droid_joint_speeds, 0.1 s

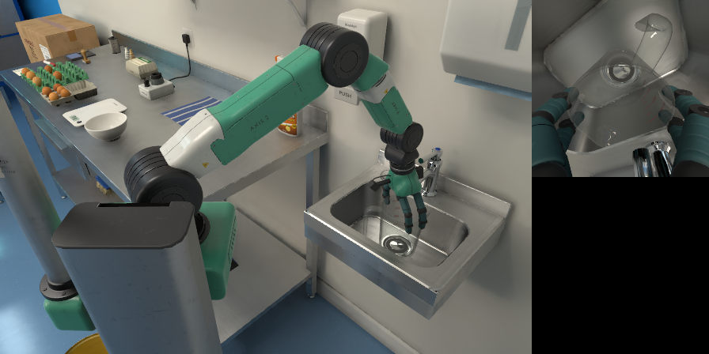R joints 60 59 86 -6 26 -70, 349 -523 879, 4 -17 -98, 97 26 0, 106, tips 19 -61 147, 18 61 147, -18 61 147, -18 -59 147. Torso joints 895. Camera -493 -238 1586, 82 8 -57, 6 -100 -6

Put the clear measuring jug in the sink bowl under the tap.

[0.00, -0.01, 0.01, 0.00, -0.01, 0.00, 0.11, 0.000, -0.023, 0.000, 0.000, 0.023, 0.000, 0.000, 0.023, 0.000, 0.000, -0.025, 0.000, 0.000]
